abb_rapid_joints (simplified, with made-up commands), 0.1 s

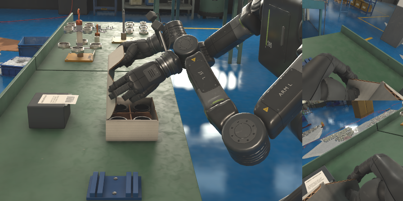R joints 40 31 -44 121 -3 -92 121, 545 -155 165, 68 40 -62, 53 -85 3, 0, tips 15 40 123, 23 51 124, 10 56 124, -9 40 61, -21 40 55. L joints 48 21 -56 116 -6 -100 128, 543 76 166, 68 -40 -62, -52 -85 -2, 0, tips 14 -41 123, 23 -51 125, 6 -60 123, -10 -40 60, -21 -39 55. Torso joints 291. Base. Camera 552 1104 548, -10 -92 -37, -100 9 3
T_ROB_R: MoveAbsJ [40.5,31.3,-43.8,121.3,-2.5,-91.9,120.9], v10, fine, tool0;
T_ROB_R: g_MoveTo 0.0;
T_ROB_R: Set_thumb [15.4,39.8,122.8];
T_ROB_R: Set_index [23.2,50.6,123.9];
T_ROB_R: Set_middle [9.9,56.3,124.2];
T_ROB_R: Set_ring [-9.4,40.4,60.5];
T_ROB_R: Set_little [-20.5,39.9,54.6];
T_ROB_L: MoveAbsJ [48.5,21.4,-55.5,116.2,-6.4,-100.0,127.5], v10, fine, tool0;
T_ROB_L: g_MoveTo 0.0;
T_ROB_L: Set_thumb [14.4,-41.3,122.8];
T_ROB_L: Set_index [22.9,-51.4,124.7];
T_ROB_L: Set_middle [5.8,-59.8,123.1];
T_ROB_L: Set_ring [-9.8,-40.3,60.5];
T_ROB_L: Set_little [-20.9,-39.3,54.7];
Set_torso [291.1];
Set_base [0.0,0.0,0.0];

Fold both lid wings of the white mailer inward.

T_ROB_R: MoveAbsJ [40.2,30.0,-45.6,122.5,-6.2,-94.6,121.5], v80, fine, tool0;
T_ROB_R: Set_thumb [19.9,71.1,106.8];
T_ROB_R: Set_index [19.2,36.3,117.2];
T_ROB_R: Set_middle [4.5,39.9,116.0];
T_ROB_R: Set_ring [-10.0,40.9,57.8];
T_ROB_R: Set_little [-20.6,39.6,52.9];
T_ROB_L: MoveAbsJ [48.5,19.8,-57.5,116.6,-9.7,-103.0,128.0], v80, fine, tool0;
T_ROB_L: Set_thumb [19.8,-72.2,105.1];
T_ROB_L: Set_index [19.2,-34.0,116.5];
T_ROB_L: Set_middle [5.5,-47.6,117.2];
T_ROB_L: Set_ring [-9.8,-40.4,58.4];
T_ROB_L: Set_little [-20.7,-39.4,53.5];
Set_base [0.0,0.1,0.0];
